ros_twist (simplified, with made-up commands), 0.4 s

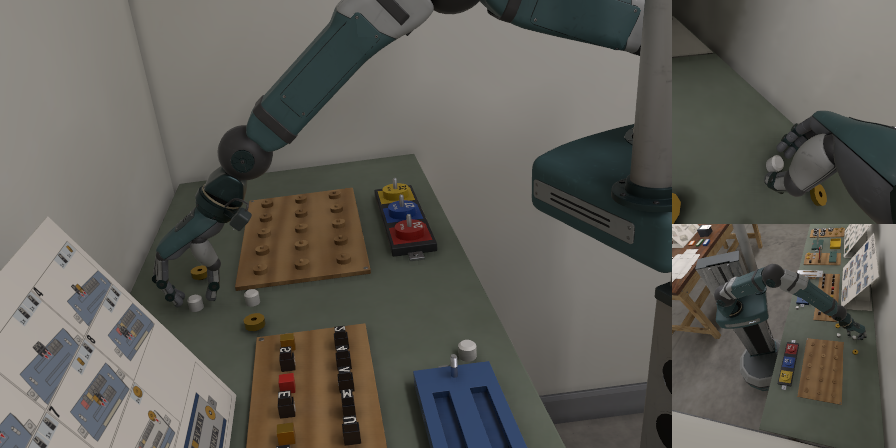R 306 673 25, 0 0 -100, 37 93 0, 34, tips 15 23 124, 21 71 125, 4 71 125. Base. Camera -567 743 508, 85 -30 -42, -38 -92 -11

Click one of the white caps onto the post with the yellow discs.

twist: {linear: {x: 0.001, y: 0.001, z: -0.014}, angular: {x: 0.00, y: 0.00, z: 0.01}}
gripper: {position: 0.034}
thumb: {thumb_x: 0.000, thumb_y: 0.000, thumb_z: 0.000}
index: {index_x: 0.000, index_y: 0.000, index_z: 0.000}
middle: {middle_x: 0.000, middle_y: 0.000, middle_z: 0.000}
cmd_vel: {linear: {x: 0.000, y: 0.000}, angular: {z: 0.000}}
